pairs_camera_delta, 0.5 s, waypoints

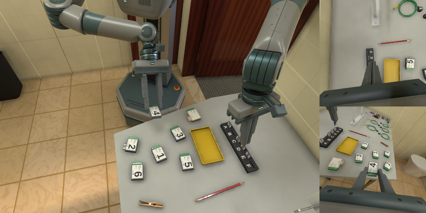R -23 -3 734, 8 99 7, -94 10 -34, 39. L 270 104 622, 13 75 65, -93 32 -18, 1. Camera 654, 1 -62 -78

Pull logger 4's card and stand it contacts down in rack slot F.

R: position x=-15 y=+60 z=+8 rotation rx=+3.3 ry=+14.2 rz=+0.5 grip=-13 | L: position x=+42 y=+55 z=-7 rotation rx=-6.7 ry=+1.5 rz=+5.5 grip=-1
